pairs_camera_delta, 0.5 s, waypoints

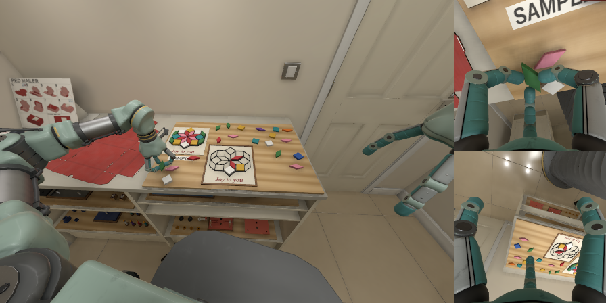R 338 50 280, 0 74 68, -96 -19 20, 142, tips 0 -82 147, 71 41 147, -71 41 147. L -278 61 638, 0 73 68, 98 -14 15, 23, tips 0 22 133, 16 -10 133, -15 -10 133. Base. Camera 525, 0 -73 -68

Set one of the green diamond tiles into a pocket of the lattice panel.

R: position x=+1 y=+0 z=+1 | L: position x=+137 y=-18 z=+10 rotation rx=+0.3 ry=-3.4 rz=-3.0 grip=-15 thumb thumb_x=+0 thumb_y=-3 thumb_z=-1 index index_x=-1 index_y=+3 index_z=-2 middle middle_x=+1 middle_y=+3 middle_z=-2 | base forward=+0 left=+0 turn_left=+0.0
